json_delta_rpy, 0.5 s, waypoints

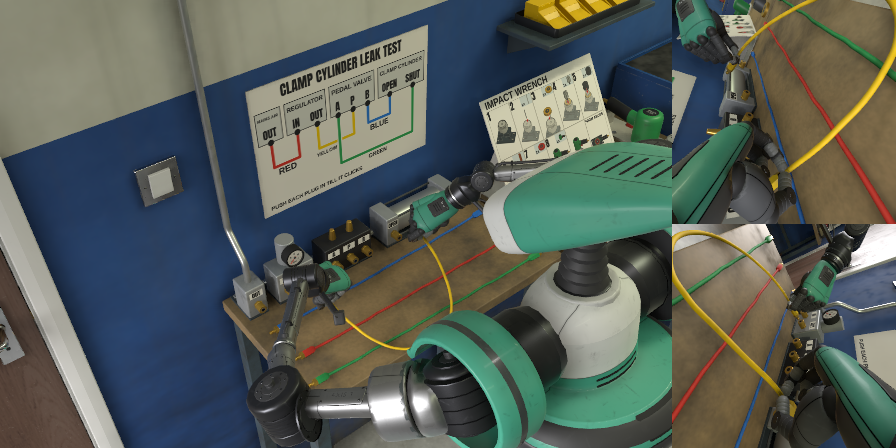R 572 -173 89, 48 -5 -88, 12 99 1, 0, tips 18 38 107, 19 54 109, 7 46 62, -10 43 55, -22 42 50. L 584 87 30, 40 4 -92, -9 100 0, 0, tips 18 -39 107, 19 -53 109, 7 -45 63, -10 -43 56, -22 -42 51. Base. Camera -374 671 1139, 66 -43 -62, -58 -81 -6

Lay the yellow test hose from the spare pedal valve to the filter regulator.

{"right": {"position": {"x": 0.0, "y": 0.0, "z": 0.1}, "thumb": {"thumb_x": 1.1, "thumb_y": 13.3, "thumb_z": -7.7}, "index": {"index_x": 3.3, "index_y": -13.1, "index_z": -8.3}, "middle": {"middle_x": 0.0, "middle_y": 0.0, "middle_z": 0.2}, "ring": {"ring_x": -0.1, "ring_y": 0.1, "ring_z": -0.3}, "little": {"little_x": 0.5, "little_y": 0.0, "little_z": 0.3}}, "left": {"position": {"x": 10.7, "y": -0.3, "z": 2.4}, "thumb": {"thumb_x": 1.2, "thumb_y": -13.6, "thumb_z": -8.2}, "index": {"index_x": 3.3, "index_y": 13.1, "index_z": -9.3}, "middle": {"middle_x": 0.0, "middle_y": 0.0, "middle_z": 0.2}, "ring": {"ring_x": -0.1, "ring_y": 0.0, "ring_z": -0.1}, "little": {"little_x": -0.3, "little_y": 0.2, "little_z": 0.4}}}
